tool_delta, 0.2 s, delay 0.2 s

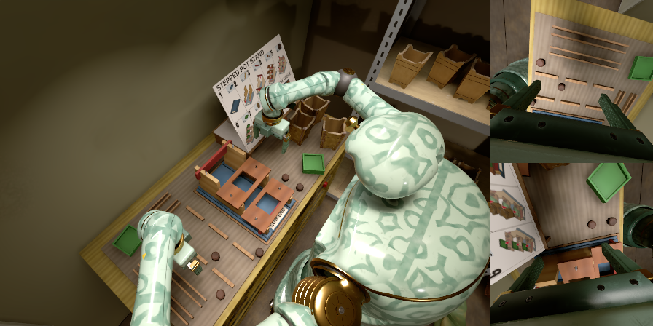R 70 733 603, 0 100 0, 79 0 -61, 110. L -196 735 199, 0 100 0, -79 0 61, 110. Base. Camera 1739, -2 82 57, 100 3 0

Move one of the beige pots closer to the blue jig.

R596502514500501500500 L500500500500500500500 B500500500
